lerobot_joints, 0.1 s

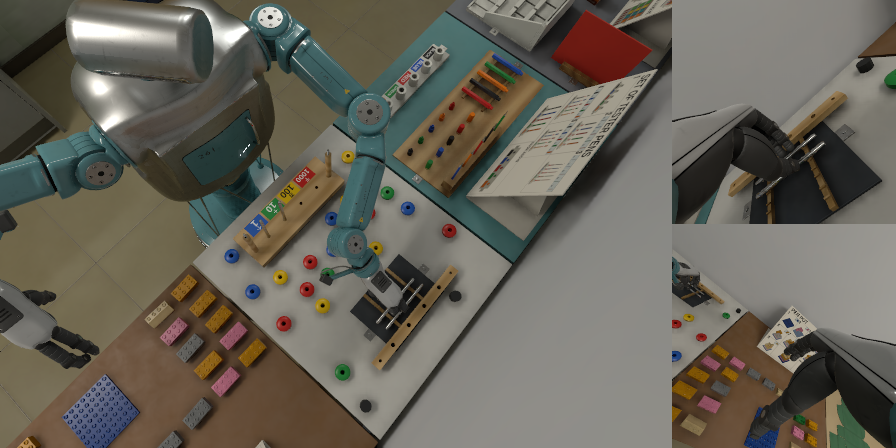R joints 30 114 25 105 113 -88 24, 393 -408 1218, 0 0 -100, 100 0 0, 96, tips 15 -12 123, 21 106 124, 4 106 125. L joints 96 10 -99 68 34 -63 84, 714 44 869, 27 3 -96, -96 -10 -28, 13, tips 15 -33 125, 21 -61 126, 4 -61 125. Torso joints 219. Base. Camera 709 -135 1882, -22 21 -95, 68 73 1
{"right_j1.pos": 29.6, "right_j2.pos": 113.9, "right_j3.pos": 25.3, "right_j4.pos": 104.9, "right_j5.pos": 112.8, "right_j6.pos": -88.2, "right_j7.pos": 23.7, "right_grip.pos": 100, "right_thumb_x.pos": 15.0, "right_thumb_y.pos": -12.0, "right_thumb_z.pos": 123.1, "right_index_x.pos": 21.2, "right_index_y.pos": 105.6, "right_index_z.pos": 124.3, "right_middle_x.pos": 4.0, "right_middle_y.pos": 106.3, "right_middle_z.pos": 125.3, "left_j1.pos": 96.1, "left_j2.pos": 9.6, "left_j3.pos": -98.6, "left_j4.pos": 68.0, "left_j5.pos": 34.3, "left_j6.pos": -63.4, "left_j7.pos": 84.0, "left_grip.pos": 13, "left_thumb_x.pos": 14.5, "left_thumb_y.pos": -33.0, "left_thumb_z.pos": 124.9, "left_index_x.pos": 20.7, "left_index_y.pos": -61.1, "left_index_z.pos": 126.0, "left_middle_x.pos": 3.9, "left_middle_y.pos": -60.8, "left_middle_z.pos": 125.5, "t1.pos": 218.8, "forward.pos": 0.0, "left.pos": 0.0, "turn_left.pos": 0.0}

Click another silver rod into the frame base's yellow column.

{"right_j1.pos": 29.6, "right_j2.pos": 113.9, "right_j3.pos": 25.3, "right_j4.pos": 104.9, "right_j5.pos": 112.8, "right_j6.pos": -88.2, "right_j7.pos": 23.7, "right_grip.pos": 100, "right_thumb_x.pos": 15.0, "right_thumb_y.pos": -12.0, "right_thumb_z.pos": 123.1, "right_index_x.pos": 21.2, "right_index_y.pos": 105.6, "right_index_z.pos": 124.3, "right_middle_x.pos": 4.0, "right_middle_y.pos": 106.3, "right_middle_z.pos": 125.3, "left_j1.pos": 94.8, "left_j2.pos": 8.7, "left_j3.pos": -98.9, "left_j4.pos": 65.4, "left_j5.pos": 33.8, "left_j6.pos": -62.0, "left_j7.pos": 83.5, "left_grip.pos": 13, "left_thumb_x.pos": 14.7, "left_thumb_y.pos": -33.8, "left_thumb_z.pos": 124.9, "left_index_x.pos": 20.7, "left_index_y.pos": -60.9, "left_index_z.pos": 125.9, "left_middle_x.pos": 3.9, "left_middle_y.pos": -60.2, "left_middle_z.pos": 125.5, "t1.pos": 218.7, "forward.pos": -0.1, "left.pos": 0.0, "turn_left.pos": 0.0}
